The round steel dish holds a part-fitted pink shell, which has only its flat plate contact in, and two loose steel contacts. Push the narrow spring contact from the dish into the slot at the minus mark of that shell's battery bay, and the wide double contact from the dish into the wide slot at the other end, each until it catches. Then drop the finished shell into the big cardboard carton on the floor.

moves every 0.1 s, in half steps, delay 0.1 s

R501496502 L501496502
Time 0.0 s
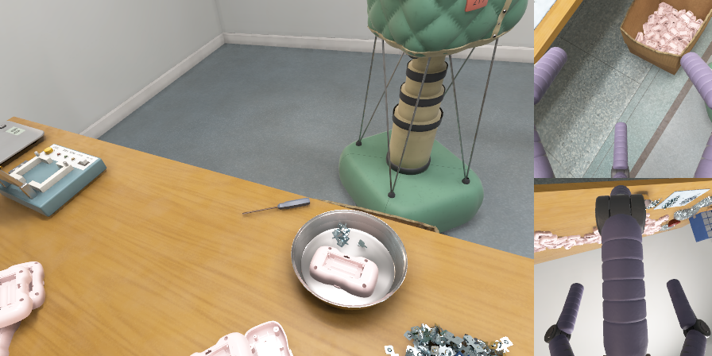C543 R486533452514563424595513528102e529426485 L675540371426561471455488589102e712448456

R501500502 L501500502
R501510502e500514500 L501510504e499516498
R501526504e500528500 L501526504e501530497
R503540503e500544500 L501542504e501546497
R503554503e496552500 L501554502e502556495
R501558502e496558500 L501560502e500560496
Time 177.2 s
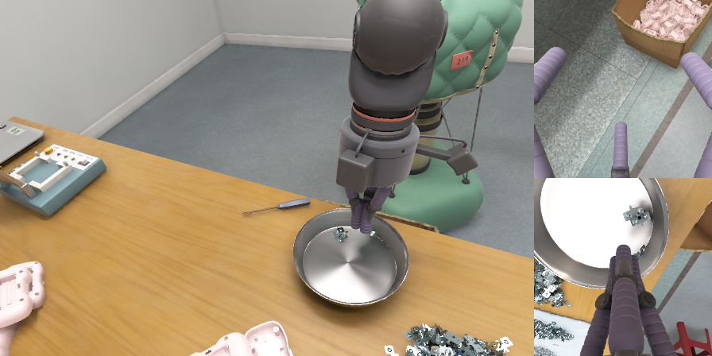C543 R521589318491599489455506589002e545508408 L675577371427562472455487589102e712485457

R501496502512366515500
R501496502512366515500
R501494504512368515500
R501494504512368515500
R501496504512366515500
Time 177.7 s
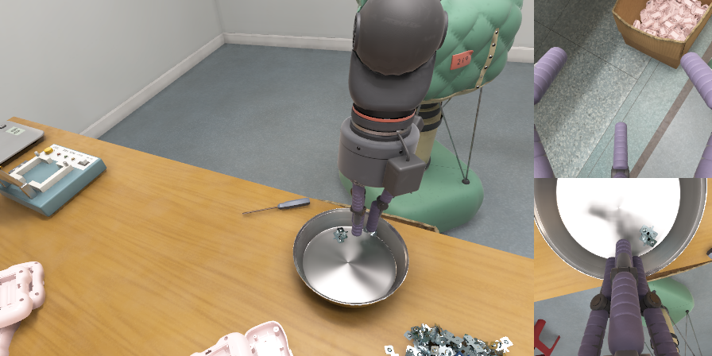C543 R521589318491599489401492512012e545507408 L675577371427562472455487589102e712485457

R501496504512366515500
R501496504512366515500
R501496502512372515500
R497498503509404512500
R494500507507440506500
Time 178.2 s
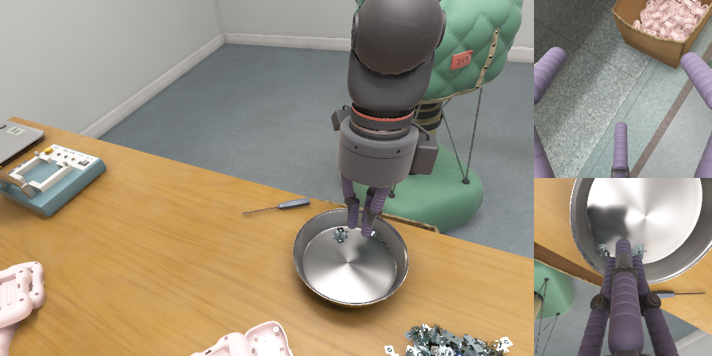C543 R521589318491599489437486423012e544507408 L675577371427562472455487589102e712485457

R488502509508462504500
R485504510509466501500
R483506511511464502500
R481506511511464500500
R485506512509468501500
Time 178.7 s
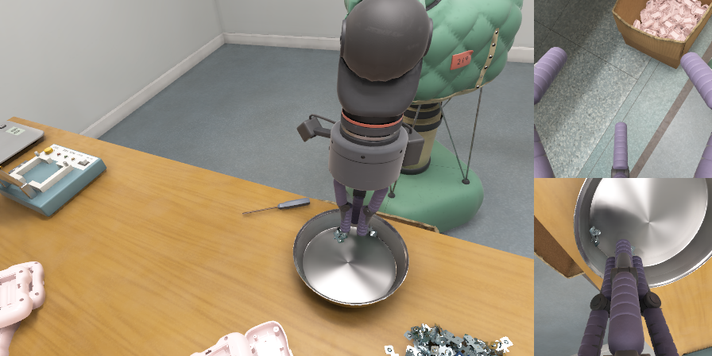C543 R518590319492599492471490405012e544510407 L675577371427562472455487589102e712485457

R486506509507476502500
R492510507505484502500
R495514504
R500512504
hold
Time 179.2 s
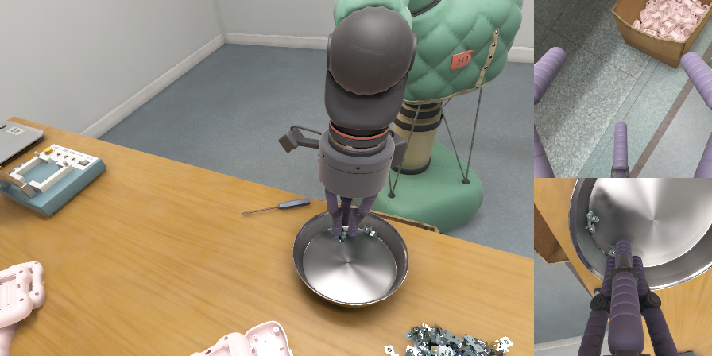C543 R516593320492600496488495401012e543515406 L675577371427562472455487589102e712485457

hold
hold
R503498503
R503500503
R506504504
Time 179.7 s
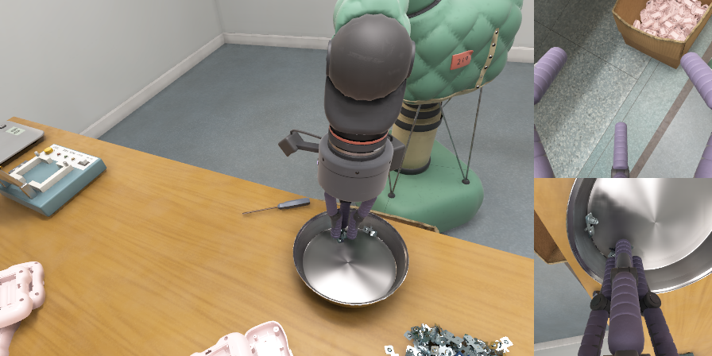C543 R515594320492600496488495401012e543516406 L675577371427562472455487589102e712485457

hold
R504500505
hold
hold
hold
R501498502
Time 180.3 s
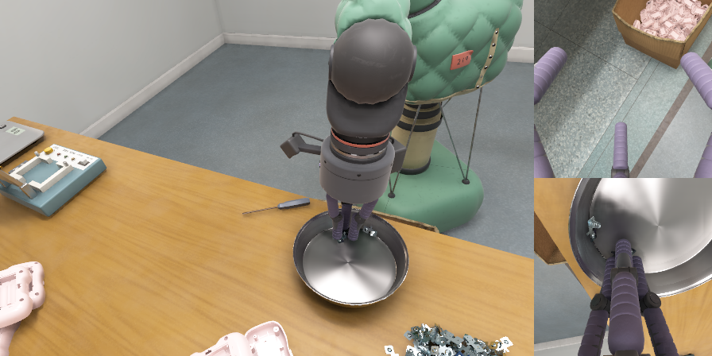C543 R516595320492600496488495401012e543516406 L675577371427562472455487589102e712485457

R501500502
hold
R501500504
R501500504
R501500504
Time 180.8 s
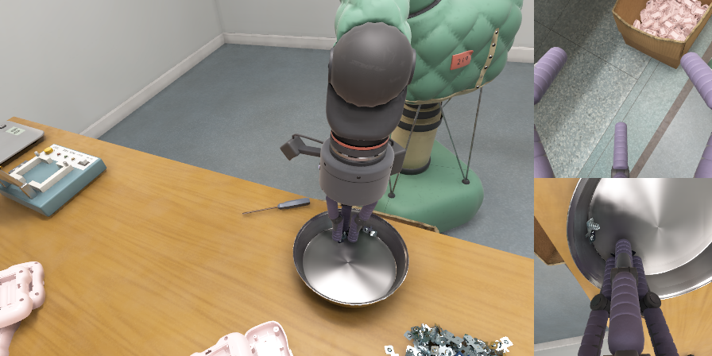C543 R516596320492600496488495401012e543517405 L675577371427562472455487589102e712485457

R501500502
hold
hold
hold
R501494504
R501492504
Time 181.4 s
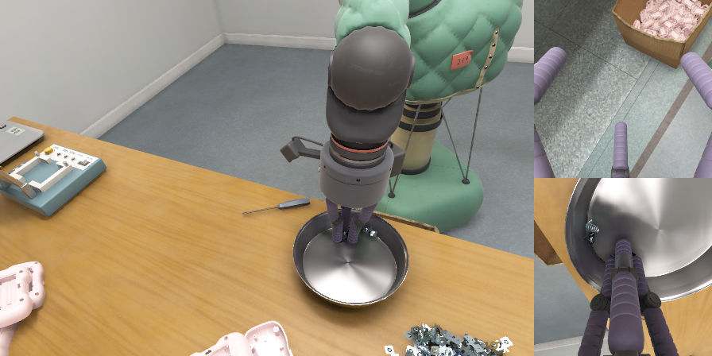C543 R516597320492600496488495401012e543517405 L675577371427562472455487589102e712485457

hold
hold
hold
R501496504498500501495
hold
hold
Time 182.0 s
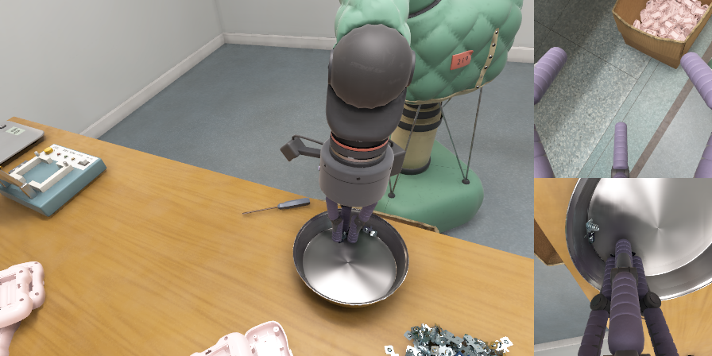C543 R516596320492600496488495401012e543517405 L675577371427562472455487589102e712485457

hold
hold
hold
hold
hold
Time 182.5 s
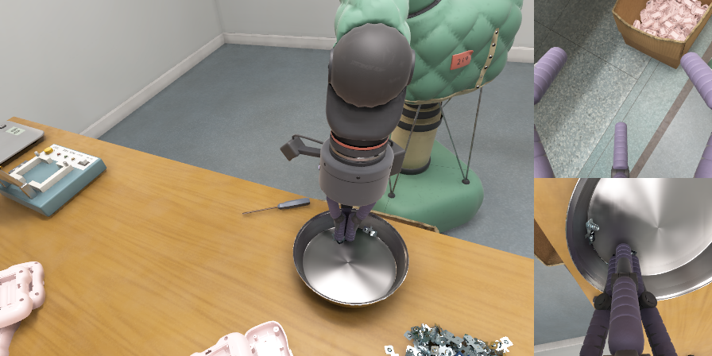C543 R516596320492600495488495401004e543516406 L675577371427562472455487589102e712485457

R503490503
R503482503
R503480503501500502500
R504482505501498508500
R504490505501494519500
R504494505500492528500
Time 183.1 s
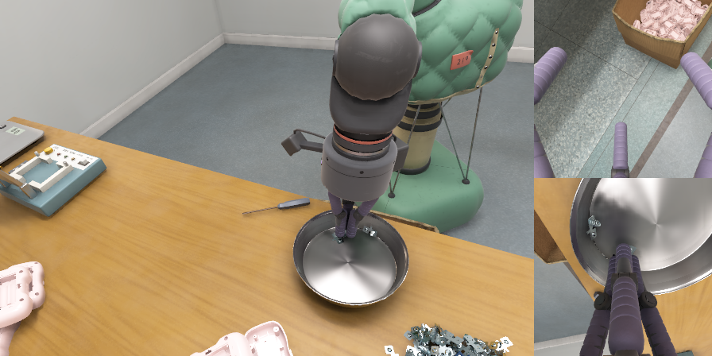C543 R516594320490599496489495401004e543515406 L675577371427562472455487589102e712485457

R501498504501488536500
R503498503499488539500
R501500504499488539500
R503498503499488537500
R503498503500490530500
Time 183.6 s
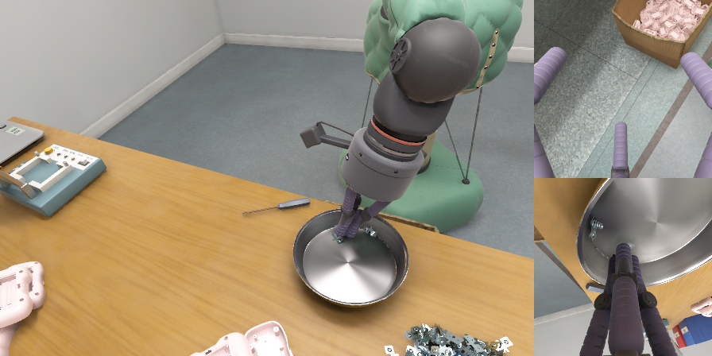C543 R516595320465593494498493400004e548509406 L675577371426562472455487589102e712485457

R505496502500492523500
hold
hold
hold
hold
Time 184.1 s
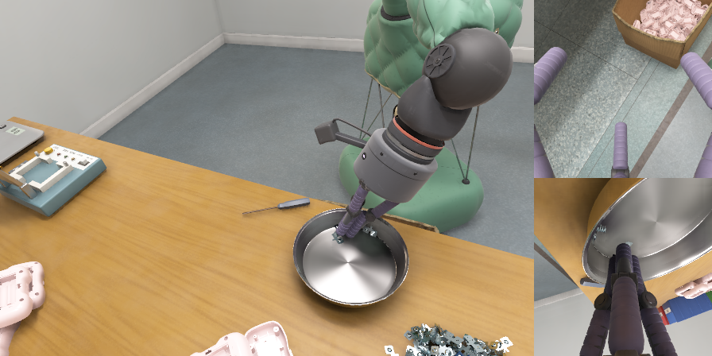C543 R517595320453588493503493400004e551507406 L675577371427562472455487589102e712485457

hold
R501498502500500504500
R499500503498500507500
R500502504499498509500
R500500504499498509500
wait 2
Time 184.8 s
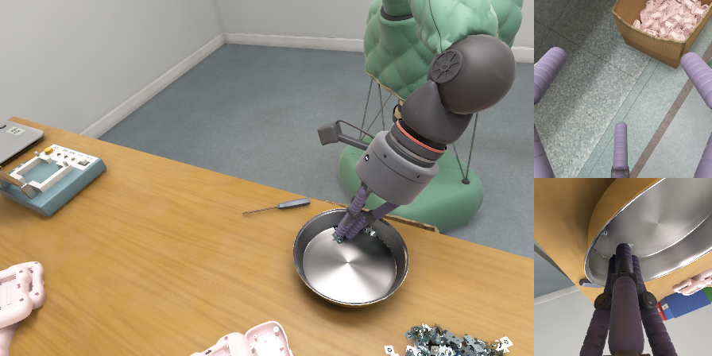C543 R516596321450586492504493400004e552508406 L675577371427562472455487589102e712485457

R501496502
hold
hold
R501498502500502504500
R501498502498502507500
hold
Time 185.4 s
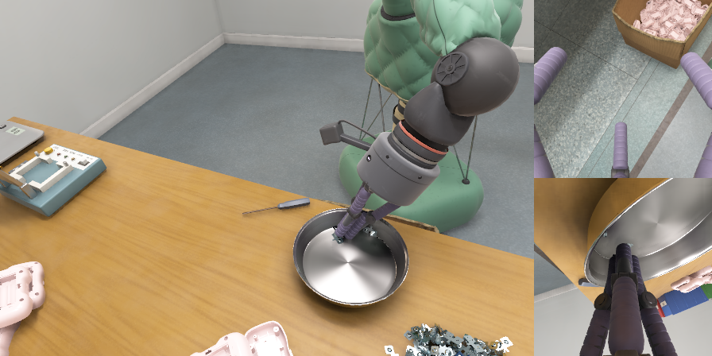C543 R516596320448585492504493400004e552508406 L675577371427562472455487589102e712485457

hold
hold
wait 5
R501496502500500500503
hold
hold
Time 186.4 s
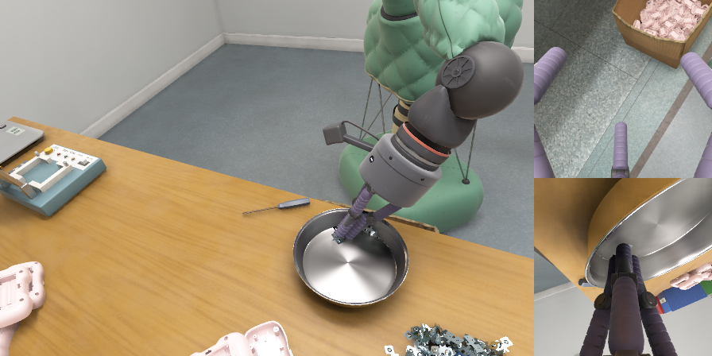C543 R516596320446584492504493400004e553508406 L675577371427562472455487589102e712485457

R501496504
hold
hold
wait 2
R503494503
R505492502
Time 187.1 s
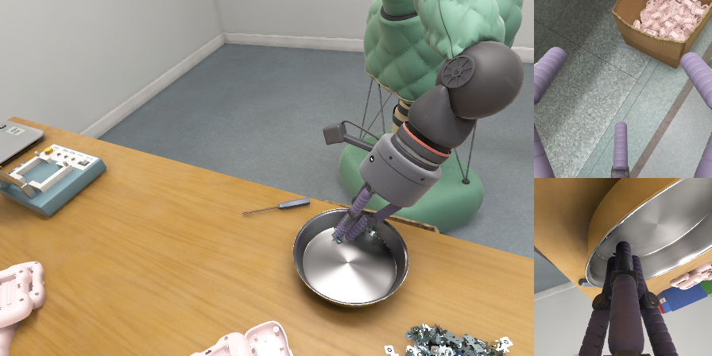C543 R517596320446584492504493400008e553508406 L675577371426562472455487589102e712485457

R508488504
R507482502
R508472499
R509460495
R508450493
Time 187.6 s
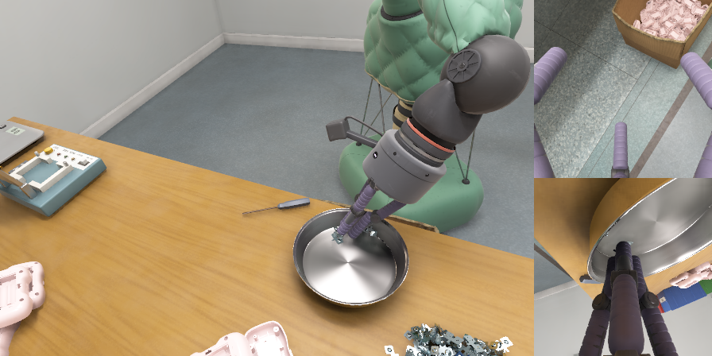C543 R518594320446584492504493400008e553507406 L675577371426562472455487589102e712485457

R508450493
R507462495
hold
hold
hold
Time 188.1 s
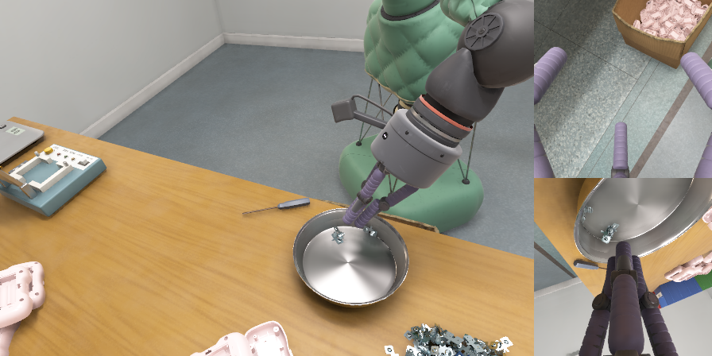C543 R519586319446584492504493400008e555504406 L675577371426562472455487589102e712485457

R507474508
R514448514498500501540
R525422523496502500540
R535412532489504498540
R543420542479508495540
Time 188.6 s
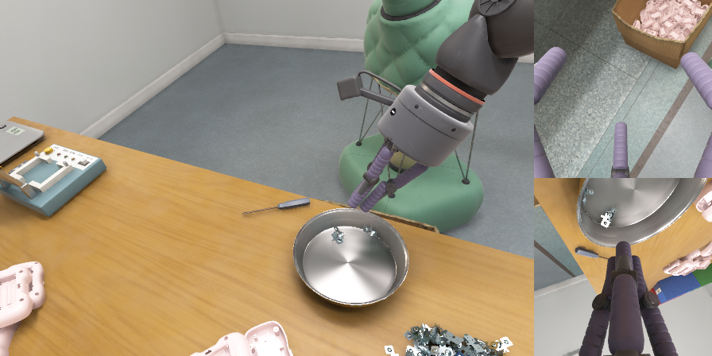C543 R522578321446584491504491400008e555499409 L675577371426562472455487589102e712485457

R549432550469510492540
R553442557462512491540
R554446559460514489540
R551450558462514491540
R547454553465512492540
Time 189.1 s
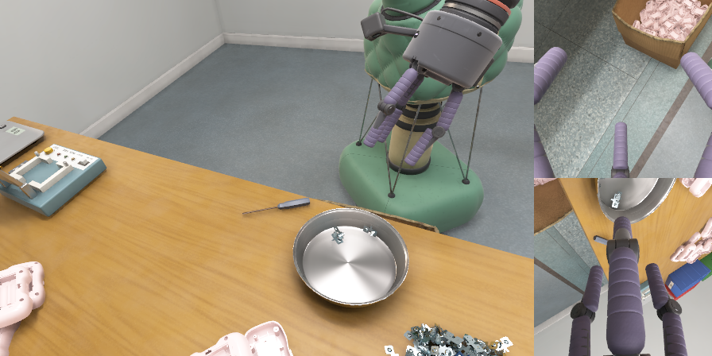C543 R532565331449582474495467406060e554478424 L675577371426561472455487589102e712485457

R537464542472510493534
R528472530479508495500
R515484518490504495500e498480518
hold
R501496504499500498500
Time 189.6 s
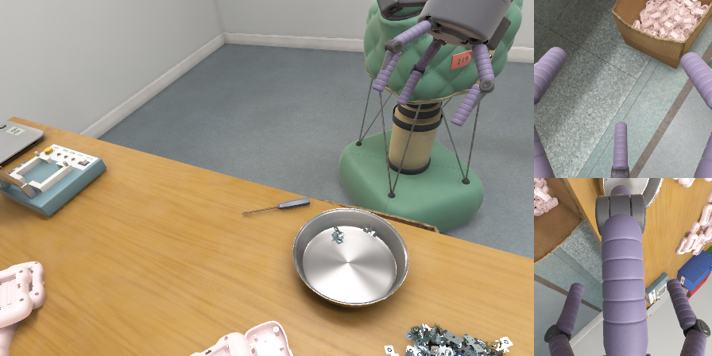C543 R539558338451579463488452413102e554468436 L675577371426561472455487589102e712485457

hold
hold
hold
hold
hold
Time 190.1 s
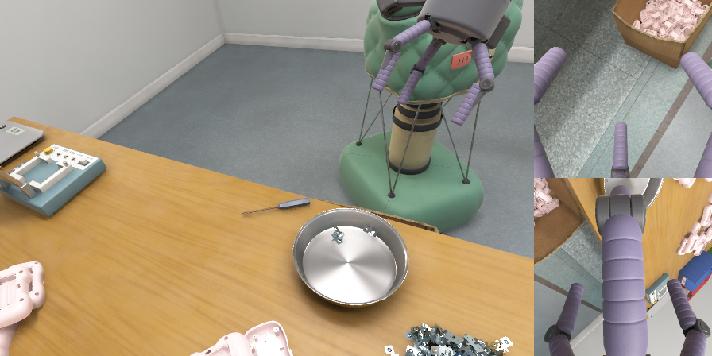C543 R539559338451579463487452413102e554467436 L675577371426562472455487589102e712485457

hold
hold
hold
hold
hold
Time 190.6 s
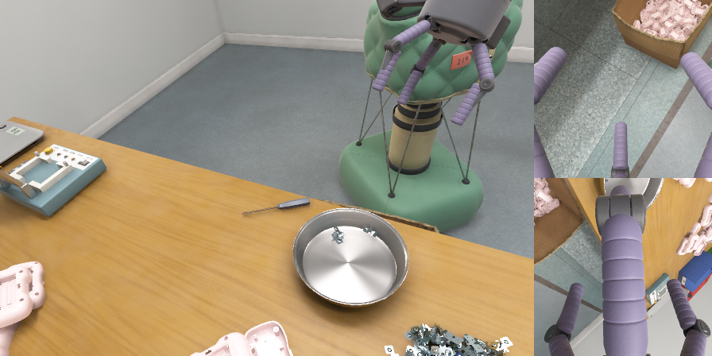C543 R539559338451579463487452413102e554467436 L675577371426562472455487589102e712485457

done
